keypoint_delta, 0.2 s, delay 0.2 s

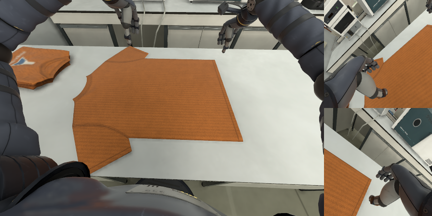R 288 311 581, 1 100 0, 3 0 100, 56, tips 15 11 124, 21 81 125, 4 83 125, -12 83 122, -28 88 109. L -109 217 477, 0 100 0, -17 0 -99, 66, tips 15 -8 125, 21 -88 126, 4 -90 125, -12 -88 122, -27 -90 109. Base. Head 12 55. Camera 435, 0 82 57, 100 0 0

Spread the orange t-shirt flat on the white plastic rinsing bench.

R499516508499500517499500483t501515498i500490499m500494499r500496500l500493500 L469522561505500505496500497t500500500i500501500m500504500r500502500l500502501 B500500500
